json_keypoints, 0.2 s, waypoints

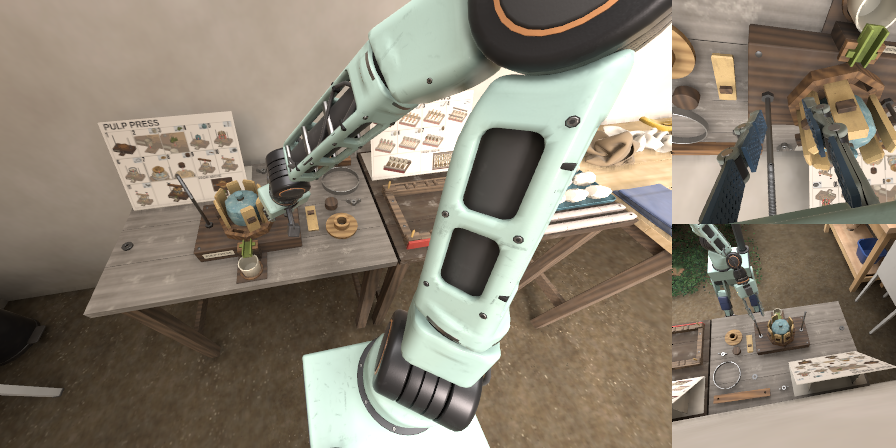R 466 185 168, 50 16 -85, -38 92 -5, 46. Base. Camera -6 121 668, 62 -12 -78, -19 -98 0
{"arm": {"points": [405.1, 165.3, 269.9, 478.2, 154.7, 169.7, 452.8, 215.5, 166.5]}, "base": [0.0, 0.0, 0.000]}

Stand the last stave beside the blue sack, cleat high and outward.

{"arm": {"points": [440.8, 126.9, 247.9, 497.9, 102.3, 140.1, 474.7, 163.6, 133.9]}, "base": [0.1, 0.1, 0.000]}
